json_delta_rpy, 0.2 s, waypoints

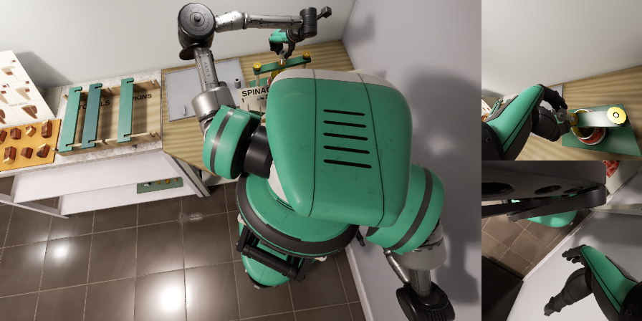R 36 -255 785, -67 -58 -46, 40 23 -89, 96, tips 15 -12 123, 21 106 124, 4 106 125, -13 107 122, -28 104 102. L 509 244 1065, 1 0 -100, -45 -90 -1, 21, tips 16 -28 124, 24 -65 125, 6 -65 125, -9 -40 59, -21 -40 53. Base. Camera -212 14 1778, 33 24 -91, 43 -90 -8

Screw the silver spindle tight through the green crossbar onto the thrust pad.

{"right": {"position": {"x": 0.0, "y": 0.3, "z": 0.0}, "rotation": {"roll": 0.0, "pitch": 0.1, "yaw": 0.0}}, "left": {"position": {"x": 0.2, "y": 1.3, "z": -1.3}, "rotation": {"roll": 0.2, "pitch": 0.1, "yaw": -27.5}, "grip": 0.07, "thumb": {"thumb_x": 0.1, "thumb_y": -11.6, "thumb_z": -3.0}, "index": {"index_x": -0.8, "index_y": 4.1, "index_z": -0.9}, "middle": {"middle_x": -0.1, "middle_y": 5.1, "middle_z": -1.9}, "ring": {"ring_x": -0.1, "ring_y": -0.1, "ring_z": -0.3}, "little": {"little_x": 0.2, "little_y": -0.4, "little_z": -0.7}}, "base": {"forward": -0.1, "left": 0.3, "turn_left": 0.0}}
